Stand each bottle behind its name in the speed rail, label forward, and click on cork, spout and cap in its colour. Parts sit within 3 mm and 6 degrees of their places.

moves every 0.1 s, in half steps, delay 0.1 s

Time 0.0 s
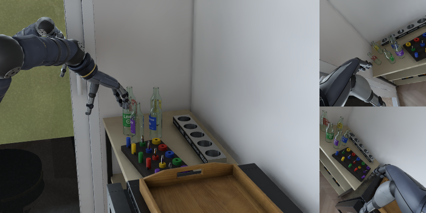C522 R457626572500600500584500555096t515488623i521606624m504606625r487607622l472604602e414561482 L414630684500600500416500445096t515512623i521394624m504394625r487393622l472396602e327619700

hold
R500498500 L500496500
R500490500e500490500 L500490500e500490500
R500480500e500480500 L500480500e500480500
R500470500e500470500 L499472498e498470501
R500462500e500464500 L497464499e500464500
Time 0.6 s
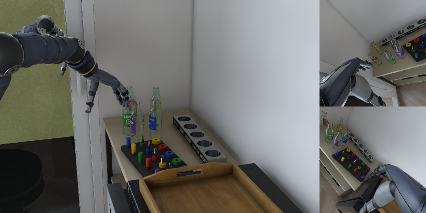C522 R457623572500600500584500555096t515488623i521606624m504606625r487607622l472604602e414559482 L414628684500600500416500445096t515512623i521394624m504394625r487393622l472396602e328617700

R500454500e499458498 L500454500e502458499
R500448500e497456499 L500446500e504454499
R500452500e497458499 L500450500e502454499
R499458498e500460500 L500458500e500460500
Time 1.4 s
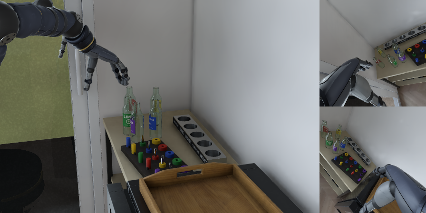C522 R457605572500600500584500555096t515488623i521606624m504606625r487607622l472604602e414542482 L414610684500600500416500445096t515512623i521394624m504394625r487393622l472396602e328599700

R500458500e500460500 L498458501e500458500
R500462500e500460500 L500460500e500460500
R500462500e500460500 L500462500e500460500
R500462500e500460500 L500462500e500462500
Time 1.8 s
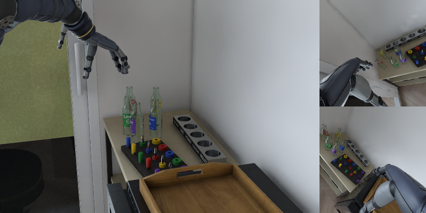C522 R457596572500600500584500555096t515488623i521606624m504606625r487607622l472604602e414533482 L414601684500600500416500445096t515512623i521394624m504394625r487393622l472396602e328590700

R500458500e500460500 L500458500e500460500
R500460500e500460500 L500458500e500460500
R500462500e500460500 L500462500e500460500
R499460498e500460500 L500462500e500462500
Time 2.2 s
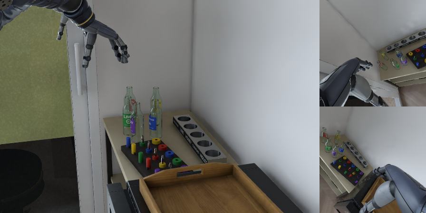C522 R457587572500600500584500555096t515488623i521606624m504606625r487607622l472604602e414524482 L414592684500600500416500445096t515512623i521394624m504394625r487393622l472396602e328581700

R500458500e500458500 L500458500e500460500
R498458501e500458500 L500458500e500458500
R498460501e502458499 L499460498e500458500
R500458500e500458500 L500458500e500456500
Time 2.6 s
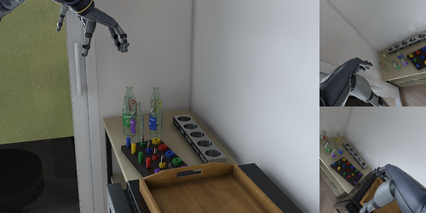C522 R457579572500600500584500555096t515488623i521606624m504606625r487607622l472604602e414515482 L414583684500600500416500445096t515512623i521394624m504394625r487393622l472396602e328573700

R500458500e500458500 L500458500e500458500
R500458500e500458500 L500458500e500458500
R500458500e500458500 L500458500e500458500
R500464500e500460500 L500462500e498460501
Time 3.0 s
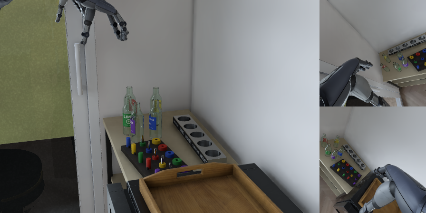C522 R457570572500600500584500555096t515488623i521606624m504606625r487607622l472604602e414507482 L414575684500600500416500445096t515512623i521394624m504394625r487393622l472396602e328564700

R500472500e503462501 L498470501e496466501
R499482498e503472501 L498480501e496476501
R500490500e502486499
hold
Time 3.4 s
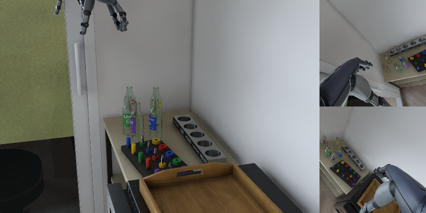C522 R457564572500600500584500555096t515488623i521606624m504606625r487607622l472604602e414499482 L414568684500600500416500445096t515512623i521394624m504394625r487393622l472396602e327557700

hold
hold
hold
L499498498
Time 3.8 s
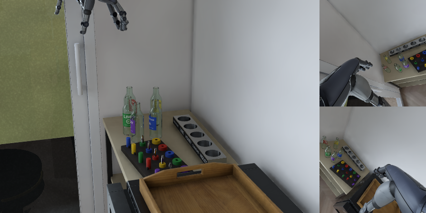C522 R457563572500600500584500555096t515488623i521606624m504606625r487607622l472604602e414498482 L414568684500600500416500445096t515512623i521394624m504394625r487393622l472396602e327556700

B504500494
B513500482
R504500499 L504500501 B524499466
B534499451
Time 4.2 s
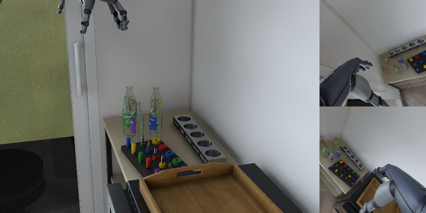C522 R459562569501600500585499552096t515488623i521606624m504606625r487607622l472604602e414498481 L419567682501600500415501448096t515512623i521394624m504394625r487393622l472396602e332556701

R515506499 L517504501 B542498440
B549497432
L507500496 B552497427
B552497428
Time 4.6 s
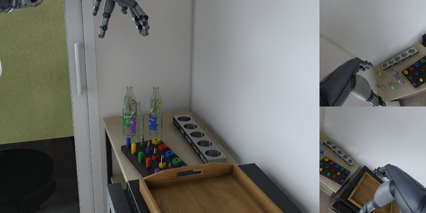C522 R476563554500600500593500536096t515488623i521606624m504606625r487607622l472604602e414499475 L458568672500600500407500464096t515512623i521394624m504394625r487393622l472396602e370556707

B550497430
B546497435
B540498444
B531498457
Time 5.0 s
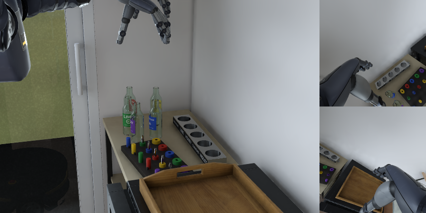C522 R489563533500600500599500516096t515488623i521606624m504606625r487607622l472604602e413499469 L496568653500600500401500484096t515512623i521394624m504394625r487393622l472396602e418556704

L492498502 B521499471
R490496503 B510499487
R489494506 L487494506 B502499492
B499499482
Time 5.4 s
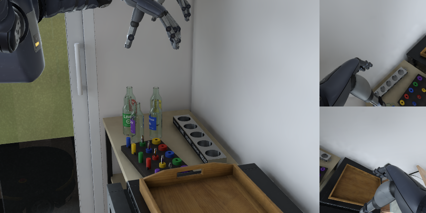C522 R494564525499600500600500509096t515488623i521606624m504606625r487607622l472604602e412499466 L509568644499600500400499491096t515512623i521394624m504394625r487393622l472396602e440556700

L494498502 B499499465
R500502494 L502500493 B500499450
B500499439
L505500490 B500499431
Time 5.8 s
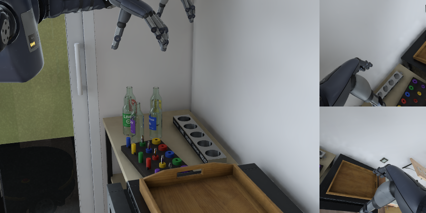C522 R486563513500600500600500498096t515488623i521606624m504606625r487607622l472604602e402498464 L514568630500600499400500502096t515512623i521394624m504394625r487393622l472396602e449556694

R499500496 B500499428
L494498502 B500499428
B500499433
B500499441
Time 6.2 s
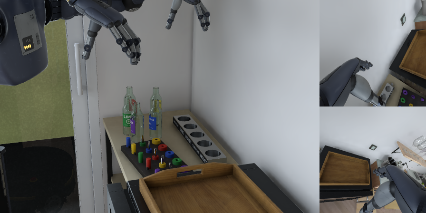C522 R469563490500600500597500477096t515488623i521606624m504606625r487607622l472604602e378499460 L521568598500600500403500523096t515512623i521394624m504394625r487393622l472396602e472556675

B500499453
B499499467
L501500504 B499499483
R500498506
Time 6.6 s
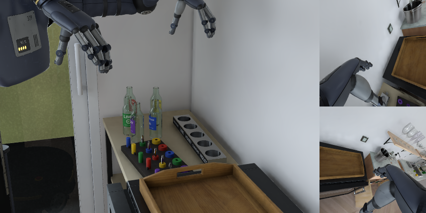C522 R458563478500600500594500465096t515488623i521606624m504606625r487607622l472604602e360499461 L523568579500600500406500535096t515512623i521394624m504394625r487393622l472396602e485556660

L499498509
hold
hold
hold
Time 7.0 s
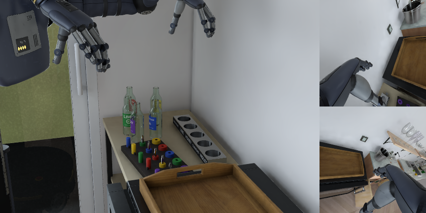C522 R457563479500600500593500464096t515488623i521606624m504606625r487607622l472604602e359499461 L523568580500600500406500535096t515512623i521394624m504394625r487393622l472396602e485556659

hold
R500500500
hold
R501498502
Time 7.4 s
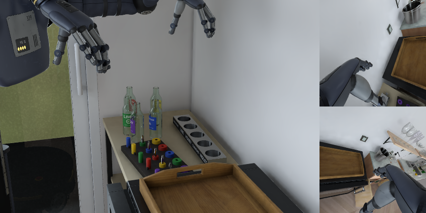C522 R457563479500600500593500464096t515488623i521606624m504606625r487607622l472604602e359499461 L522568580500600500406500535096t515512623i521394624m504394625r487393622l472396602e485556660

hold
R500500500 B500500500
Lr500503501
Li501500500m501500500r500525500l501510505
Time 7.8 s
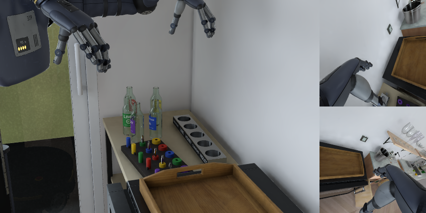C522 R458563479500600500593500464096t515488623i521606624m504606625r487607622l472604602e360498461 L523568580500600500406500535096t515512623i521394624m504394625r487393622l472396602e485556660

Li502500500m502500500r501555484l504540505
Li502500500r502559458l507562484
Lr502539446l506553457
Ll503525456
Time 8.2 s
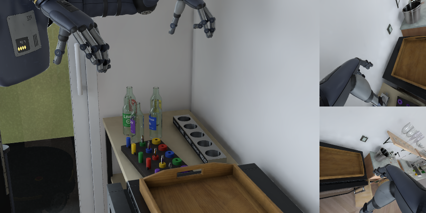C522 R457563479500600500593500464096t515488623i521606624m504606625r487607622l472604602e360498461 L523568580500600500406500535096t515512623i523395624m506394625r489455594l477449599e485556660

Li501500500l500503472
Lr500500496l500500492
Lt500495501i500508501m500505500l501499496
R500500500 Lt500488501i500515501m500512500
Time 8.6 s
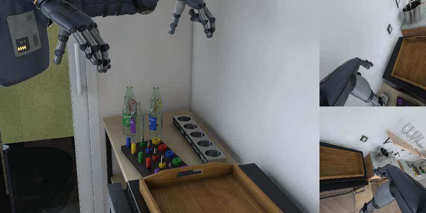C522 R457563479500600500593500464096t515488623i521606624m504606625r487607622l472604602e360498461 L523568580500600500406500535096t515512623i524395624m506394625r490460567l478462562e485556660

Li500514501m500512500
Lt500487500i500511500m500512500l500500499
Lt500487500i500511500m500512500
Lt500486500i500511500m500512500
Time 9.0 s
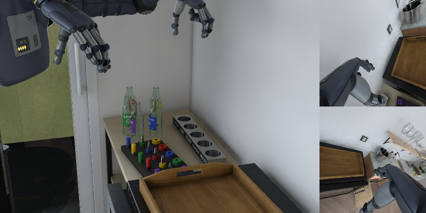C522 R458563479500600500593500464096t515488623i521606624m504606625r487607622l472604602e360498461 L523568580500600500406500535072t515497624i524412626m506409625r490460567l479461560e485556660

Lt500487500i500511500m500512500
Lt500496500i500505500m500506500
Lt500497500i500504500m500505500
L499498498500502500500t500497500m500504500
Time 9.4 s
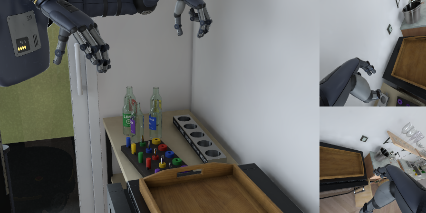C522 R458563479500600500593500464096t515488623i521606624m504606625r487607622l472604602e360498461 L523568580500600500406500535048t515485624i524423626m506421625r490460567l479461560e485556660

L500498494499504498500t500501500i500501500m501500500
L500496487497506497500t500494499i500504499m500503499r500500499e505516488
L499494484494510496500t500498500i500500499m500501500e505528488
L500494481492512496500t500494499i500503499m500504499e505530484
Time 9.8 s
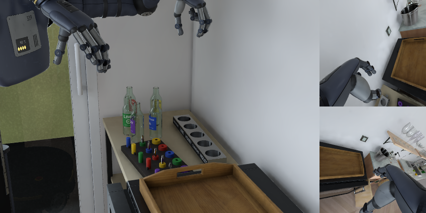C522 R457563479500600500593500464096t515488623i521606624m504606625r487607622l472604602e360499461 L523567578501600498408502539042t515482624i524426625m506424625r490460566l479461560e486557659

L500492479492514494500t500501500i500498500m500500501e505532482
L502490480491514492500e504538480
L504490480489516491500t500502501i500498501e501544483
L505490484487516492500e500552479
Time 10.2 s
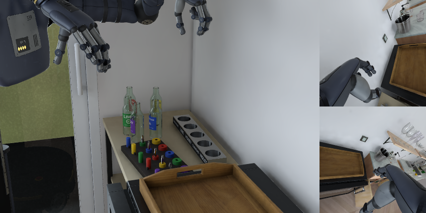C522 R458563479500600500593500464096t515488623i521606624m504606625r487607622l472604602e360498461 L523565574506599492413509548041t515481624i524425625m506425626r490460566l479461559e487565655

L509490489484514490500e496560476
L516494497482512491500e492566475
L521498506482510491500e488570475
L525504517482506491500e481574475
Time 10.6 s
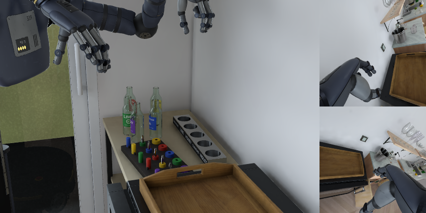C522 R457563479500600500593500464096t515488623i521606624m504606625r487607622l472604602e360498461 L526563571510597479419521555042t515482625i524425626m506425626r490460566l479461559e486577650

L528512529482502491500e476578476
L535522543482498491500e467582477
L538534559483492493500e460584479
L539546576485486494500e452582482
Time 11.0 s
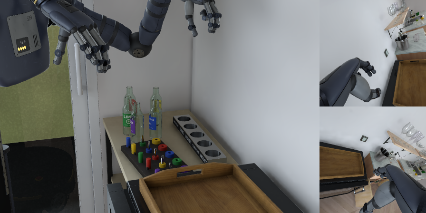C522 R457563479500600500593500464096t515488623i521606624m504606625r487607622l472604602e360499461 L533567578516593466421533552042t515481625i524425626m506425626r490460566l479461559e481593645

L538562591489482497500e444582482
L535580607491478499500e438578484
L526596618496474501500e431576487
L512608628499472504500e425570491
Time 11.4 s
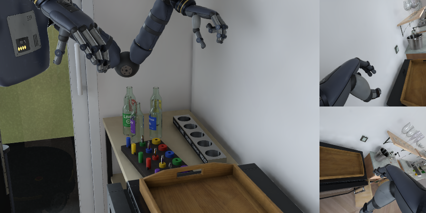C522 R458563479500600500593500464096t515488623i521606624m504606625r487607622l472604602e360498461 L541581598523589461415538537042t515481625i524425626m506425626r490460566l479461559e469611641

L498618637502470508500e422564492
L481626643508470510500e420558492
L465630644511468513500e418550493
L448628643514468517500e417542496
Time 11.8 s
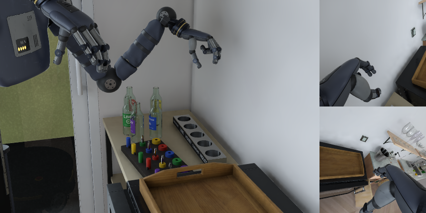C522 R458563479500600500593500464096t515488623i521606624m504606625r487607622l472604602e360499461 L539607628525592469407532519042t515481625i524425626m506425626r490460566l479461559e452625640

L432624640516470518500e419534497
L419614632517474520500e422528498
L411604621517476520500e426522499
L407590610517478520500e432518499
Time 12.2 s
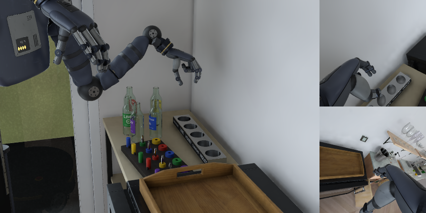C522 R458563479500600500593500465096t515488623i521606624m504606625r487607622l472604602e360498461 L524633658517597483402518501042t515481625i524425626m506425626r490460566l479461559e435633639

L409578597514480518500e439514501
L413564583514484517500e448510500
L422550570511486515500e456506500
L436536555511488513500e466504500
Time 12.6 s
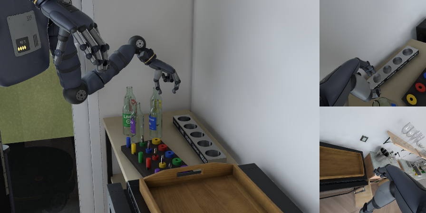C522 R457563479500600500593500464096t515488623i521606624m504606625r487607622l472604602e360499461 L504649678506600495401506489042t515481625i524425626m506425626r490460566l479461559e421636639

L452526539508492510500e475502500
L469516523504496507500e483500499
L487506511503498503500e494500500
L497502503
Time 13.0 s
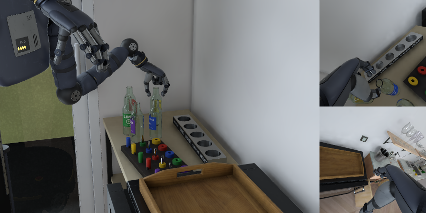C522 R457563479500600500593500464096t515488623i521606624m504606625r487607622l472604602e360498461 L495654686500600499401500484042t515481625i524425626m506425626r490460566l479461559e415636639

hold
hold
L500500500
L501508497
L501520496
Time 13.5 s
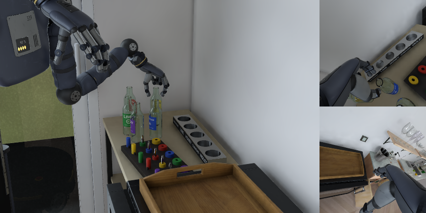C522 R458563479500600500593500464096t515488623i521606624m504606625r487607622l472604602e360498461 L495654686500600500401500484042t515481625i524425626m506425626r490460566l479461559e415637638

L501532496
L499540498t500495500i500505500m500505500
L500536500t500494500i500506500m500506500
L500526500t500494500i500506500m500506500
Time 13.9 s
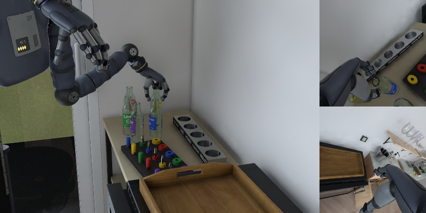C522 R458563479500600500593500464096t515488623i521606624m504606625r487607622l472604602e360498461 L495660685500600500401500484040t515481625i524426626m506425626r490460566l479461559e413637637

L500514500t500495500i500506500m500506500
Lt500495500i500506500m500506500
Lt500495500i500506500m500506500
Lt500495500i500506500m500506500
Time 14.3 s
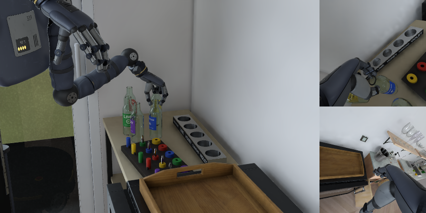C522 R457563479500600500593500464096t515488623i521606624m504606625r487607622l472604602e360498461 L495664685500600500401500484025t515474625i524434626m506434626r490460566l479461559e412637636

Lt500500499i500501499m500504499
Lt500492498i499504499m500503498
Lt501485496i499506498m500506497r500500497l501500497
Lt502480494i499509497m500507496
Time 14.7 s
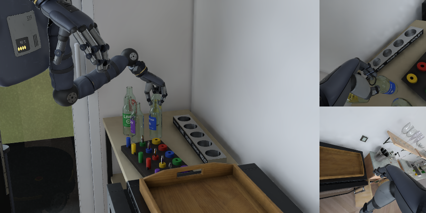C522 R458563479500600500593500464096t515488623i521606624m504606625r487607622l472604602e360499461 L495664685500600500401500484022t515474625i524436625m506437626r490460566l479461559e412637636

Lr500500497
Lm500509496r500500497l501500498
L502496499i498510497l501500498
L503482497500502500500t501483495r500500497l500500498
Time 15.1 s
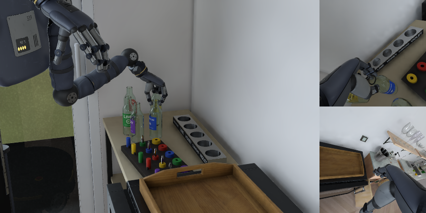C522 R458563479500600500593500464096t515488623i521606624m504606625r487607622l472604602e360499461 L495664685500600500401500484020t516471624i524437625m506437625r490460562l479461556e412637636

L512464492500504500500m499509497r500499497l500500498
L534452476500508500500
L560450459500512500500r500499497l500499498
L578460447500514500500e545490529
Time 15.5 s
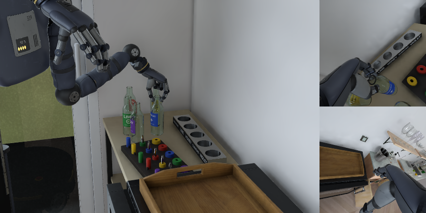C522 R457563479500600500593500464096t515488623i521606624m504606625r487607622l472604602e360499461 L498658683500600500401500487020t515471624i524437625m506437625r490460559l479461554e415637637

L588470440500514500500e537486549
L589482437498514501500t501482495r500499499l500499499e545484536
L589486437498514501500
L589488437499514498500
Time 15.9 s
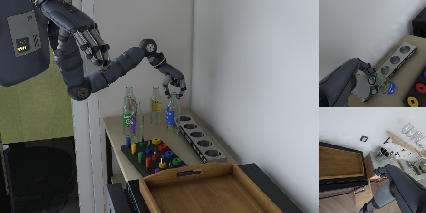C522 R458563479500600500593500464096t515488623i521606624m504606625r487607622l472604602e360498461 L516652671499600500400499497020t515471624i524437625m506437625r490459557l478460552e425634644

L591490437499514498500r500499499l500499499
L589492437499512498500
L582496442499512498500
L562504457499510498500
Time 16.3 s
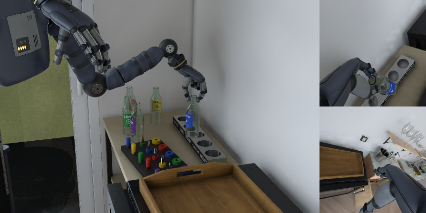C522 R458563479500600500593500464096t515488623i521606624m504606625r487607622l472604602e360498461 L535650657499600500400499507020t515471624i524437625m506437625r490458556l478458551e440630643

L539508472
L519504487500502500500
L504500494
hold
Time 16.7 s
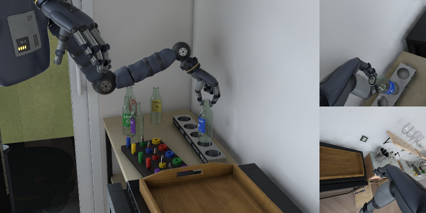C522 R458563479500600500593500464096t515488623i521606624m504606625r487607622l472604602e360498461 L545651650499600500401499512020t515471624i524437625m506437625r490458556l478458551e448627640

L498500501499500498500
hold
hold
hold
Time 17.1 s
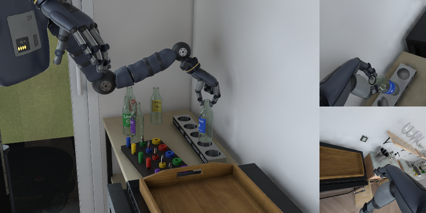C522 R458563479500600500593500464096t515488623i521606624m504606625r487607622l472604602e360498461 L545651651500600500401500512020t515471624i524437625m506437625r490458556l478458551e448627640

L497502499500502500500
L497506499502504499500
L497510499
L497510499500502500500
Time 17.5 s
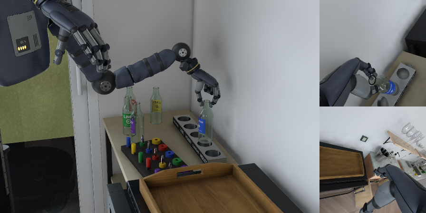C522 R458563479500600500593500464096t515488623i521606624m504606625r487607622l472604602e360498461 L545652650500600500401500513020t515471624i524437625m506437625r490458556l478458551e447627641

L497510499
L500510500
L500510500
L500510500
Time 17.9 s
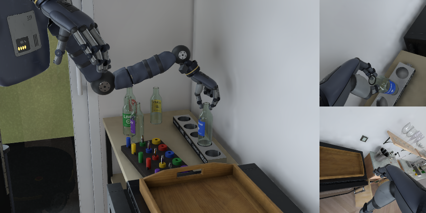C522 R458563479500600500593500464096t515488623i521606624m504606625r487607622l472604602e360498461 L545655650500600500401500514020t515471624i524437625m506437625r490458556l478458551e447628641

L498510501
L498510501
L500510500
L500510500
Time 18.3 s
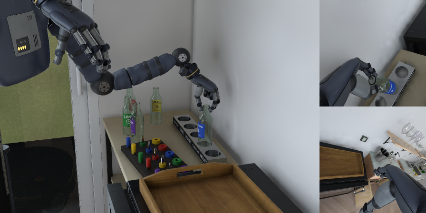C522 R458563479500600500593500464096t515488623i521606624m504606625r487607622l472604602e360498461 L545657650500600500401500514020t515471624i524437625m506437625r490458556l478458551e446628640

L500510500
L498510501
L499510498
L499510498
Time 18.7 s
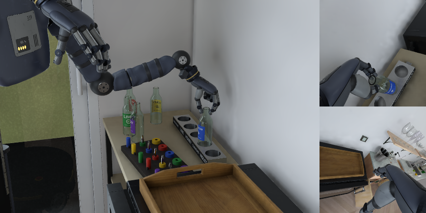C522 R458563479500600500593500464096t515488623i521606624m504606625r487607622l472604602e360498461 L545660650500600500401500514020t515471624i524437625m506437625r490458556l478458551e446628640

L500510500
L498510501e499502492
L500506500
hold
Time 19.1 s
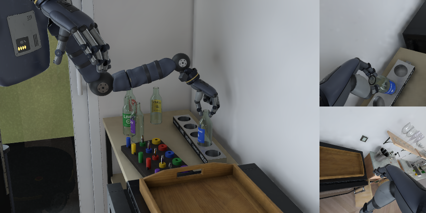C522 R458563479500600500593500464096t515488623i521606624m504606625r487607622l472604602e360498461 L545662650500600500401500514020t515471624i524437625m506437625r490458556l478458551e445628640

L500500500
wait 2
L498502501t500490498i499505499m500505499
L498504501t500499500i500501500m500501500
L500502500t500501500i500499500m500499500
